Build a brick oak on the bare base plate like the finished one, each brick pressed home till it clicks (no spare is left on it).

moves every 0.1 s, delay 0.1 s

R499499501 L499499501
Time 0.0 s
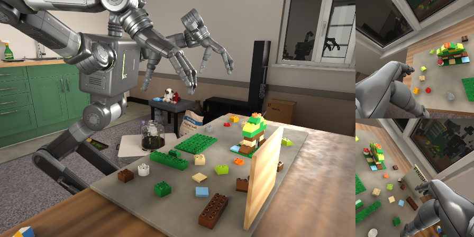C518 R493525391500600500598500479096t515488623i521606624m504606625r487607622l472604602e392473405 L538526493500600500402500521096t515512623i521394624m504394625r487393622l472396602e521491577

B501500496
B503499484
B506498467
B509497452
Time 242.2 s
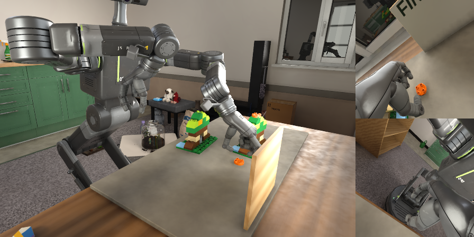C518 R466546423500600500416500555041t515519624i524574625m506575625r490540566l479539560e417498388 L549582415500600500415500553027t516482606i516424607m506456574r490460566l478460560e537519507

L499514501
L500514501
L500512502
L500509502
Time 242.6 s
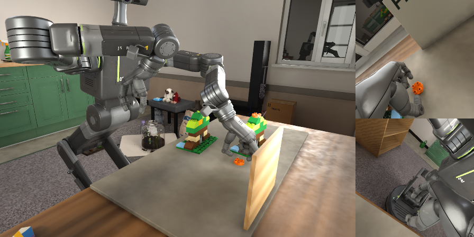C518 R466547423500600500416500555041t515519624i524574625m506575625r490540566l479539560e417498388 L549588415500600500415500553027t516482606i516424607m506456574r490460566l478460560e536523506

L500505501
L499504501
hold
hold
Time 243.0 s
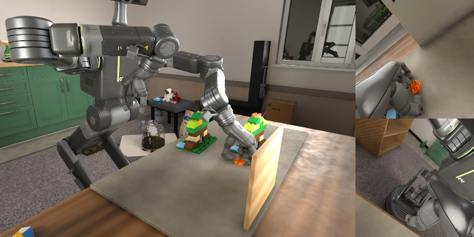C518 R466546423500600500416500555041t515519624i524574625m506575625r490540566l479539560e417498388 L549591415500600500415500553027t516482606i516424607m506456574r490460566l478460560e535524506

Lt500498500i500502500
Lt500496500i500505500
hold
Lt501497500i501504501
Lt501498500i501504501
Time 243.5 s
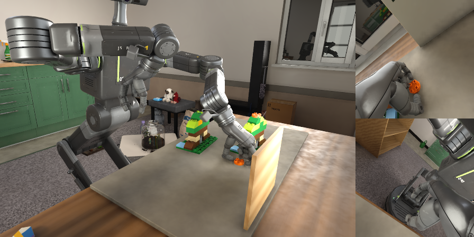C518 R466547423500600500416500555041t515519624i524574625m506575625r490540566l479539560e417498388 L549591415500600500415500553021t516478606i517428607m506456574r490460566l478460560e535524506

Li500504501
Lt499504500i500505500
Lt499504500i500505500
Li500505500
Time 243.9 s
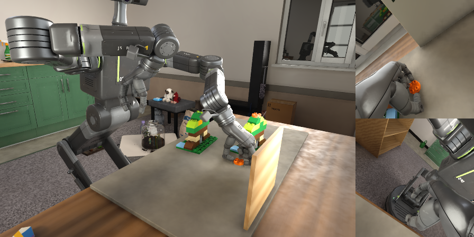C518 R466547423500600500416500555041t515519624i524574625m506575625r490540566l479539560e417498388 L549591415500600500415500553021t516480606i517432607m506456574r490460566l478460560e535524506

Li501505500
Li500505500
Li500505500
Li500502500
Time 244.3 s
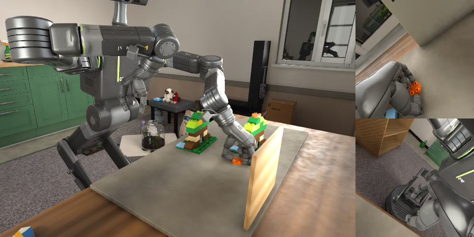C518 R466547423500600500416500555041t515519624i524574625m506575625r490540566l479539560e417498388 L549591415500600500415500553020t516481606i518437608m506456574r490460566l478460560e535524506

Lt501494499i501504498m500500499r500500499l501500499
Lt501488497i502509495m500500497r500500497l501500497
Lt501484496i502513493
Li503515492m500500497r500500497
Lt501485494i504517491m500500497r500500497l500500498
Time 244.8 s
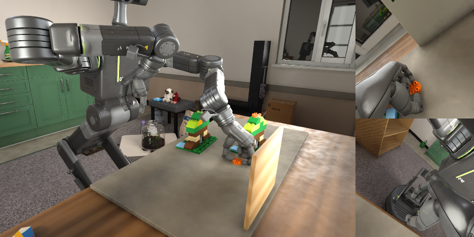C518 R466546423500600500416500555041t515519624i524574625m506575625r490540566l479539560e417498388 L549591415500600500415500553016t517477607i517436608m506456571r490460563l479460557e535524506

Lm500500497l500500498
Li500518491m500500497r500500497l500499498
Lm500500497r500500497l501499498
hold
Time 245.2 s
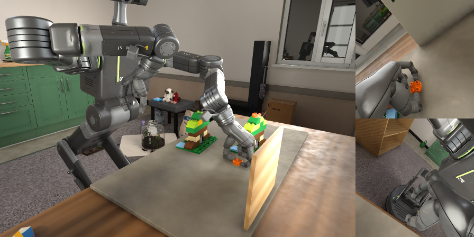C518 R466547423500600500416500555041t515519624i524574625m506575625r490540566l479539560e418498388 L549591415500600500415500553014t515476607i529437608m506456567r491460560l479460555e535524506

L501498502t503487494m500500497r499499498l500499498
L501494501
L500487501t505488493i492518489m500499498r499499498l500500498
L498478501t505492495i491515491m500499498r500499498l500499498
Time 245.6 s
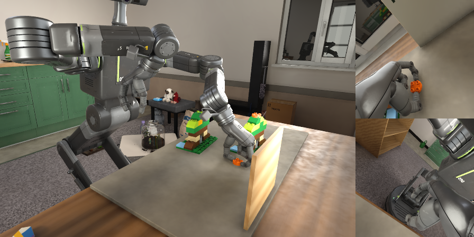C518 R466547422500600500416500555041t515519624i524574625m506575625r490540566l479539560e418498388 L549589415500600500415500553013t515474608i529436609m506456564r490459558l478459552e536523506

L493471503t505497496i492510494
L487466505t502497496r500498499
L480464511t498496496i502510495e506479507
L474463518500501500500t496496497e509476511
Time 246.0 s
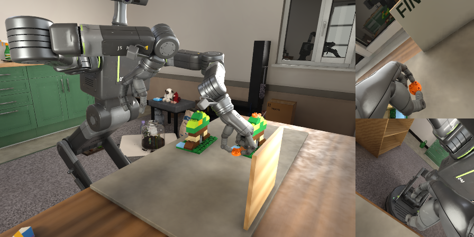C518 R466546423500600500416500555041t515519624i524574625m506575625r490540566l479539560e417498388 L545578416500600500415500553016t523476608i518435609m506455562r490458556l478458551e538516508

L472463527t496495496i501511495e512476517
L474466536t497493496i502512495e514479523
L476468542t497491495i502514494e514480527
L476472546t497490494i503515492e513482528
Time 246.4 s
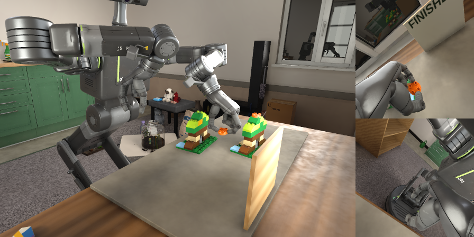C518 R466546422500600500416500555041t515519624i524574625m506575625r490540566l479539560e417498388 L535564427501600500416501554016t521476608i517435609m506455562r490457556l478458551e543507517

L474476548t497488494i503517491e512485527
L473479548t498487493i504518490e510487525
L475487542e507491520
L479495533
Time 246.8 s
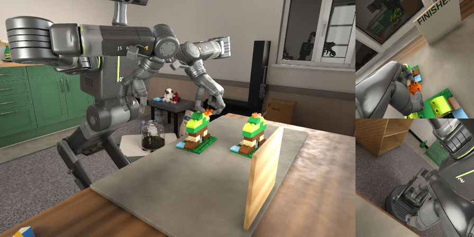C518 R466547423500600500416500555041t515519624i524574625m506575625r490540566l479539560e417498388 L525555446501600499416501554016t520476608i521435609m506455562r490457556l478458551e547501527

L486504522i498518489
L492507512
L498506505t502491495i495514492
L499504502t502496497i493510494
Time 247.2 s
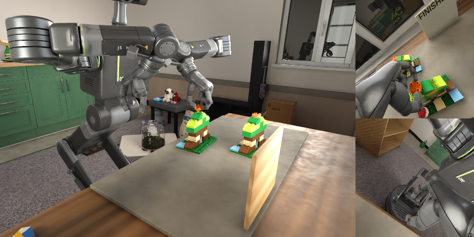C518 R466547423500600500416500555041t515519624i524574625m506575625r490540566l479539560e417498388 L520556453500600500416500554015t517475608i526436609m506455562r490457556l478458551e548502529

L500502501
hold
Lt498494497i501508498
Lt499493498i501505500
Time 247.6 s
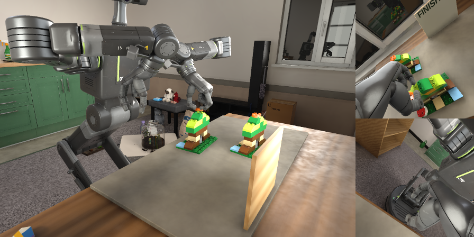C518 R466546423500600500416500555041t515519624i524574625m506575625r490540566l479539560e417498388 L520557453500600500416500554006t519471605i519445604m506455562r490457556l478458551e548503529

Lt499499501i499497504m500501512r500503510l501503509
Lt500497502i500501503
Lt500497502r500502509
Lr500500503
